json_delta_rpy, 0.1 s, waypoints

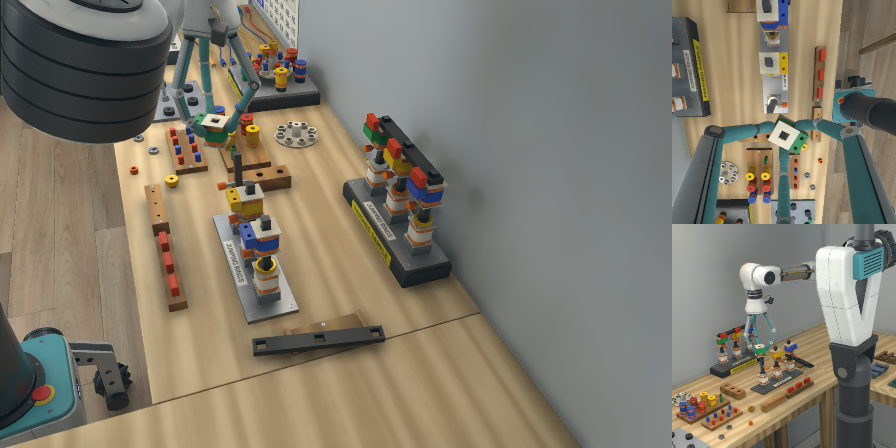R 477 -120 200, -1 0 -100, -81 59 0, 35, tips 0 -23 199, 22 13 199, -21 12 199. Base. Camera 285 -829 630, 39 65 -65, 89 -45 8

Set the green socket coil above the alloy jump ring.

{"arm": {"position": {"x": 6.8, "y": -10.0, "z": 4.5}, "rotation": {"roll": 0.1, "pitch": 0.0, "yaw": 7.6}, "grip": 0.12, "thumb": {"thumb_x": 0.0, "thumb_y": 2.7, "thumb_z": -0.6}, "index": {"index_x": -9.0, "index_y": -2.0, "index_z": -2.0}, "middle": {"middle_x": 9.0, "middle_y": -2.0, "middle_z": -2.0}}}
